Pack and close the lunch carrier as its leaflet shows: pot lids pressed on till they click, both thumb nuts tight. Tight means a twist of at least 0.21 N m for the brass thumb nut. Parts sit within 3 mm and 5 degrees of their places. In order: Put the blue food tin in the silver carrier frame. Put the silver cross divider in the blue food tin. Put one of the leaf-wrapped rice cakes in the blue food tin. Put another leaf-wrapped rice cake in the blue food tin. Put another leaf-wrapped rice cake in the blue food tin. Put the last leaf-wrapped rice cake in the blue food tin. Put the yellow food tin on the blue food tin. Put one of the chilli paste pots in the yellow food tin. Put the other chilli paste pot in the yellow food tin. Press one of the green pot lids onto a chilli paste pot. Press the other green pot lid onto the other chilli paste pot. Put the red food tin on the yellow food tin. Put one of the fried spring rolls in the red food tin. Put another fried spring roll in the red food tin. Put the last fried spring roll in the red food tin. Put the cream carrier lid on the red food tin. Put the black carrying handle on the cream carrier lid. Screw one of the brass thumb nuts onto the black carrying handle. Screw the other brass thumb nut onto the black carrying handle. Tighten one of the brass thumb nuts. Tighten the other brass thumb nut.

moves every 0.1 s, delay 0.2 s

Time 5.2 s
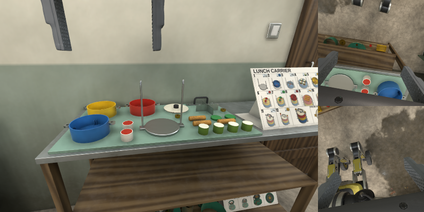C520 R567506289500600500600500508110e603485237 L482498299500600500400500492110e430478262 E495520

hold
E502511
E507536
E513566
E517587
E517588
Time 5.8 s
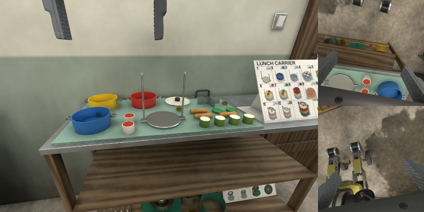C530 R569502288500600500600500505110e603481234 L484494300500600500400500495110e431473265 E497530

E512567
hold
hold
hold
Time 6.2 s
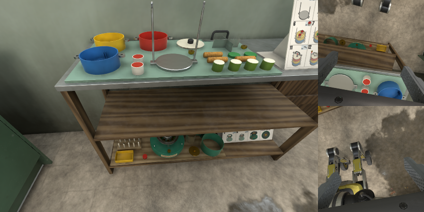C546 R572495287500600500600500500110e603475231 L488488303500600500400500500110e433467271 E500545

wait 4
R500499500 L500499500
R500495500e500495500 L500495500e500495500
R500490500e500489500 L500490500e500489500
R500485500e500484500 L500485500e499484500
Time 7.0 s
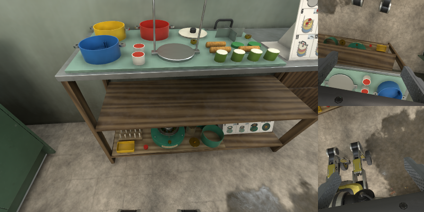C547 R572495287500600500600500500110e603474231 L488487304500600500400500500110e434467271 E500546

R500481500e500481500 L500481500e500481500
R500477500e499479500 L500477500e501479500
R500473500e497477501 L500473500e504477498
R500476500e498478501 L500476500e502478499
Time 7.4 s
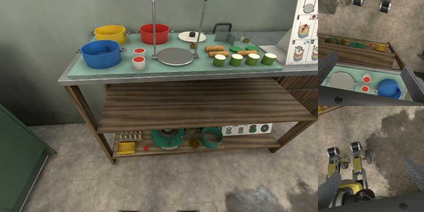C547 R572494287500600500600500500110e603474231 L488487304500600500400500500110e434467271 E500546

R500479500e500479500 L500479500e500480500
R500481500e501480500 L500481500e499480501
R500479500e500479500 L500479500e500479500
R500479500e500479500 L500479500e501478499
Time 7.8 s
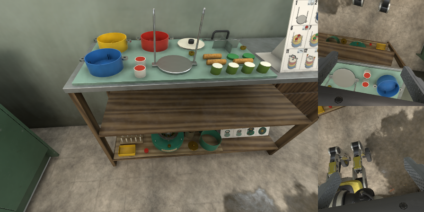C547 R572493287500600500600500500110e603474231 L488486303500600500400500500110e435467271 E500546

R500480500e500479500 L500480500e500480500
R500480500e500480500 L500480500e500480500
R500480500e500480500 L500480500e500480500
R500481500e500480500 L500480500e500480501
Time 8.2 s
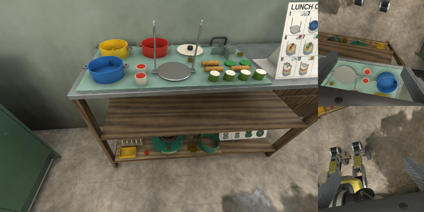C547 R572493287500600500600500500110e603473231 L488486303500600500400500500110e435465271 E500546

R500480500e500480500 L500480500e500480501
R500479500e500479500 L500479500e500479499
R500478500e500479500 L500479500e501479499
R500480500e500480500 L500481500e499480501
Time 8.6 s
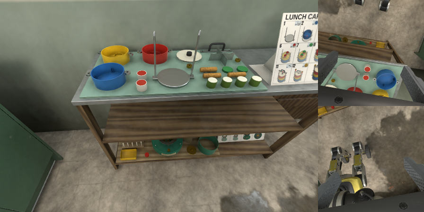C547 R572493287500600500600500500110e603473231 L488486304500600500400500500110e435465270 E500546

R500480500e500480500 L500480500e500480500
R500481500e500480500 L500480500e500480500
R500480500e500480500 L500480500e500480500
R500481500e501480500 L500481500e499481501
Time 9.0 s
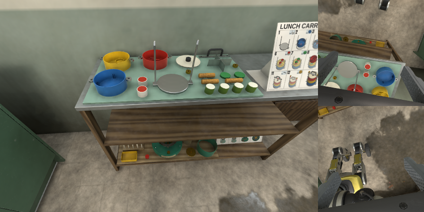C547 R572493287500600500600500500110e603474231 L488486303500600500400500500110e435466270 E500546

R500480500e500480500 L500480500e500480501
R500480500e500480500 L500480500e500480501
R500482500e501481500 L500482500e498480501
R500487500e503483499 L500487500e496482501
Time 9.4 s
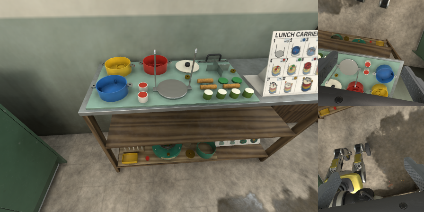C547 R572493287500600500600500500110e603473231 L488486303500600500400500500110e435466271 E500546

R500493500e502489499 L500492500e497488501
R500497500
hold
hold
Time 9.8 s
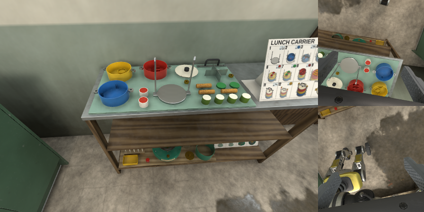C546 R572496287500600500600500500110e604475231 L488488303500600500400500500110e433467271 E500546

hold
B500500499
B500500491
B500500477
L501500500 B500500462
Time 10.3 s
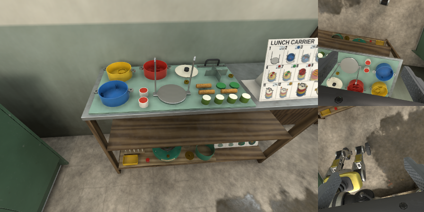C547 R572495287500600500600500500110e604474231 L488488303500600500400500500110e434467271 E500546

R501500499 B500500449
R501500499 B500500439
L501500500 B500500432
B500500428
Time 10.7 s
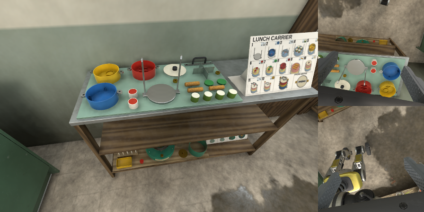C547 R572495286500600500600500500110e604474231 L488488303500600500400500500110e434467271 E500546

B500500428
B500500432
B500500440
B500500450
